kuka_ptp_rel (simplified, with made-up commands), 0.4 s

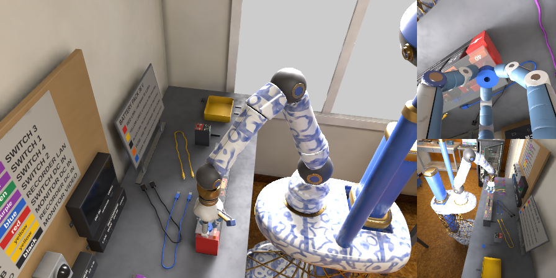R joints 6 20 42 120 -19 47 21, 385 191 152, 0 -1 -100, 89 46 -1, 25, tips 0 -20 146, 19 10 145, -17 10 146. Torso joints 556. Base. Camera 304 771 1075, 11 -73 -67, -99 -16 2

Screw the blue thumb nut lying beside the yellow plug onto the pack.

PTP_REL {A1 -8.88, A2 -2.18, A3 -10.61, A4 0.08, A5 5.32, A6 -1.12, A7 45.10}
GRIP(9.7)
